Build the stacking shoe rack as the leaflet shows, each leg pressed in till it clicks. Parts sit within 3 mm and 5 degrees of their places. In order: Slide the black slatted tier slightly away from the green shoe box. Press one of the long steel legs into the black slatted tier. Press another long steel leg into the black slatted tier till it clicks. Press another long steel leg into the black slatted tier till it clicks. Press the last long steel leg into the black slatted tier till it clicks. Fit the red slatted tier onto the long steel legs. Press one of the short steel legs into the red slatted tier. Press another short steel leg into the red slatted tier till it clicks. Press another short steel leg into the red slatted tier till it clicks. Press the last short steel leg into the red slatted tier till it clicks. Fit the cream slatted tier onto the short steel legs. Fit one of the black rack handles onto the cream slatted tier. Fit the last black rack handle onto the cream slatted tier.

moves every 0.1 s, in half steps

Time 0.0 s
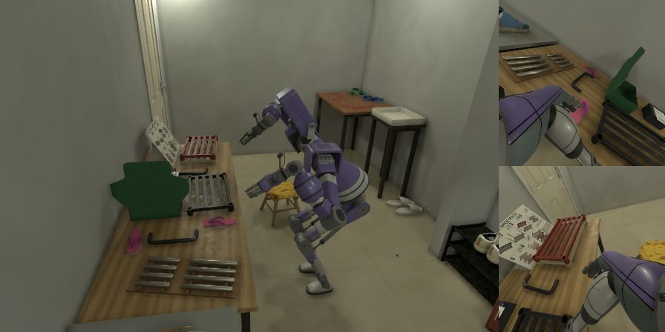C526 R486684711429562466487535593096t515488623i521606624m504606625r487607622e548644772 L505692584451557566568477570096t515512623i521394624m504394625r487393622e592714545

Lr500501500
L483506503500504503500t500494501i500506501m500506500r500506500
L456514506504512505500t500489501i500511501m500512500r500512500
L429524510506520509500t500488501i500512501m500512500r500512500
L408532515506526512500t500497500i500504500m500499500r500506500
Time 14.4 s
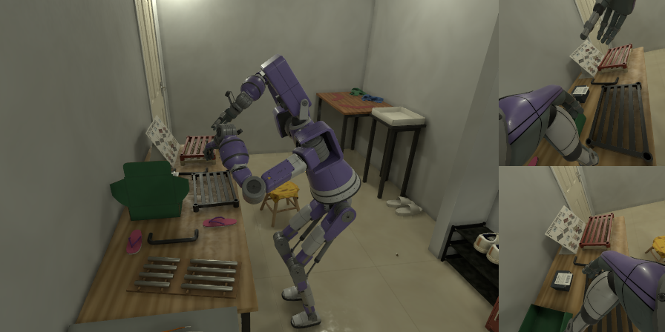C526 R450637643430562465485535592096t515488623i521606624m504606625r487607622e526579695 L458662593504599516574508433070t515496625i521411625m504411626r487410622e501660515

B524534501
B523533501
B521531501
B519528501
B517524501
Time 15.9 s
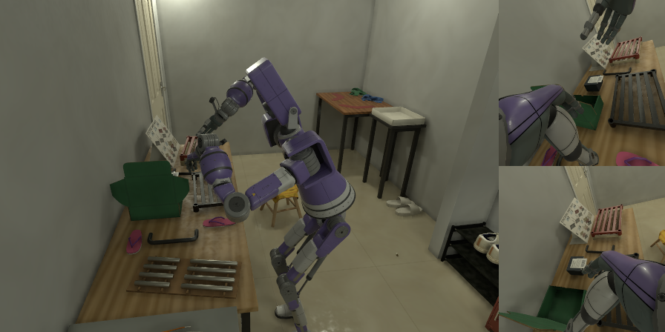C526 R435637614430562464484535592096t515488623i521606624m504606625r487607622e510579666 L443662564504599516574508433070t515496625i521411625m504411626r487410622e487660486

L500504527504506508500t500501500i500501500m500501500
L499510559507512515500t500496500i500507500m500507500r500506500
L504516587509518521500t500490500i500512500m500512500r500511500
L509522600513524527500i500512500m500512500r500511500
L520526598513528527500t500491500i500512500m500512500r500512500
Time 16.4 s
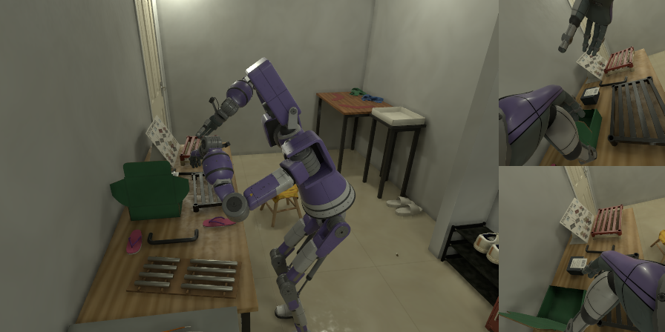C526 R435637614430562464484535592096t515488623i521606624m504606625r487607622e510579666 L443665580493597523563522426051t515488625i521422625m504421626r487420622e485665493

L529532593514530525500t500491500i500505500m500506500r500510500
L539534583515530521500t500491500i500505500m500506500r500506500
L543538573515530521500t500499499m500502499r500503500
L537542554515530521500t501489497i500510498m500506498
L524542532516528522500t500499500i500501500m500501500
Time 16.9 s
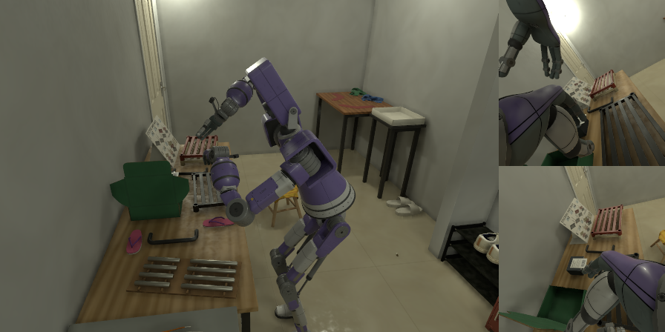C526 R435637614430562464484535592096t515488623i521606624m504606625r487607622e510579666 L452674601481591538534542416032t515478624i521431625m504431625r487429622e490677501

L483536493517518525500t501488498i500505499m500503500
L442524453516506526500t499502501i500497501m500499501
L428520426513502527500t500501500
L432522414507504525500t499504501
L449530404500510520500
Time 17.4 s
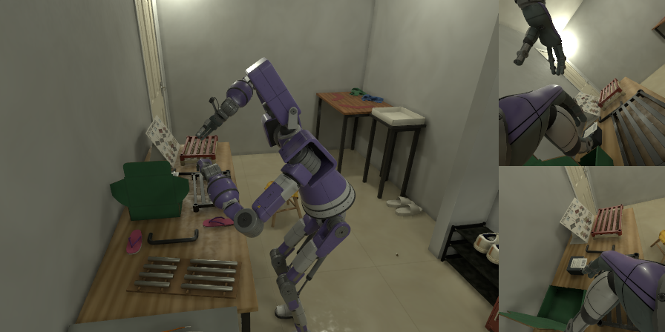C526 R435637614430562464484535592096t515488623i521606624m504606625r487607622e510579666 L440681590466579550515557419028t515475624i521431625m504431625r487430622e498679488

L466536397494514515500
L483542394487516511500
L496546396482518504500
L507548401480516498500
L512550402479514495500
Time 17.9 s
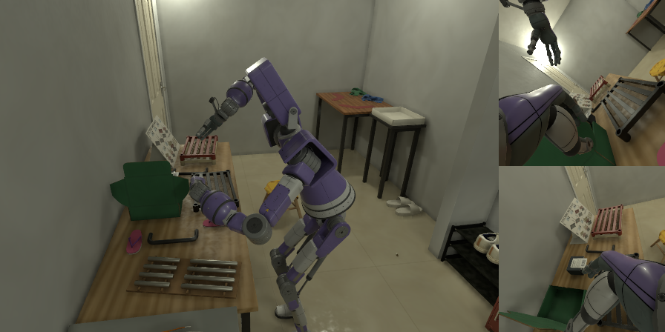C526 R435637614430562464484535592096t515488623i521606624m504606625r487607622e510579666 L436692562467582546499549413029t515475624i521431625m504431625r487430622e505676474

L517552398476514492500
L523550400475514490500
L526546403475512487500
L527546401473510486500e519470464
L529540405473506486500
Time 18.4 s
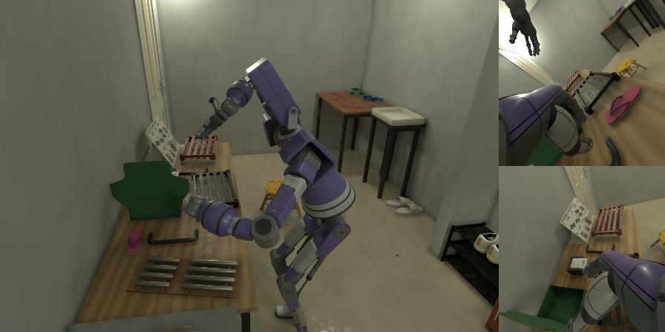C526 R435637614430562464484535592096t515488623i521606624m504606625r487607622e510579666 L442705535479593530492529405029t515475624i521431625m504431625r487430622e512671465

L533538400473504483500
L535536404474504481500
L536536403472504480500
L535542407473504483500
L531550413475502484500
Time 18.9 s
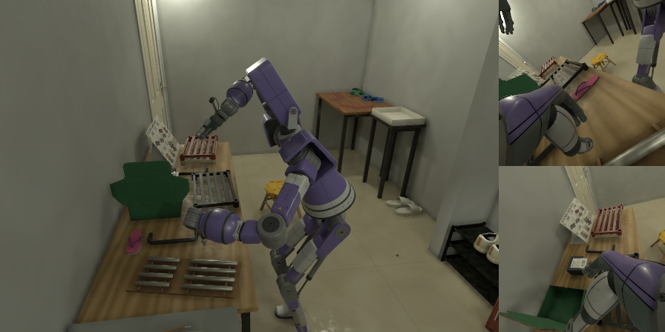C526 R435637614430562464484535592096t515488623i521606624m504606625r487607622e510579666 L452716508495600507492507401029t515475624i521431625m504431625r487430622e517665458

L520556448485502489500
L508556481e498508506
L501536498498500499500e496506505
L497514500
hold
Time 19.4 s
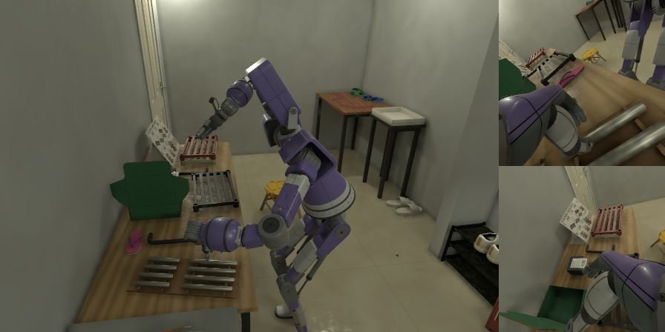C526 R435637614430562464484535592096t515488623i521606624m504606625r487607622e510579666 L455727501500600500491501400029t515475624i521431625m504431625r487430622e518666458

L500498500
L500502500
L500514500
L500528500
L500536500
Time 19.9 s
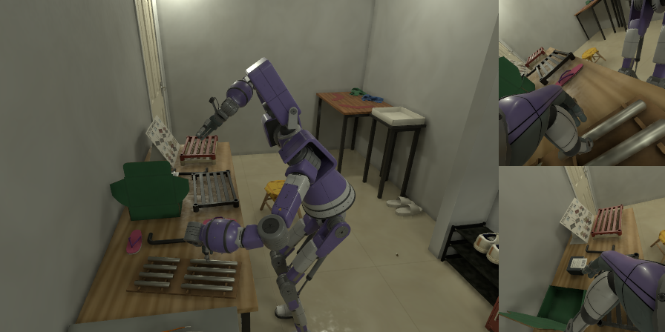C526 R435637614430562464484535592096t515488623i521606624m504606625r487607622e510579666 L455729501500600500491500400029t515475624i521431625m504431625r487430622e518667459

L500538500
L500534500
L500524500
L500512500
L500504500
